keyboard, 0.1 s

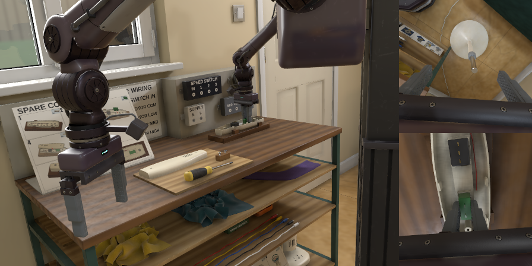R 186 374 1581, 0 100 1, -64 0 77, 17. L -189 270 551, 0 100 0, -34 0 -94, 110. Base. Camera 1182, -2 26 97, 100 8 0

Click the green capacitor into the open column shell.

R> r3 x16
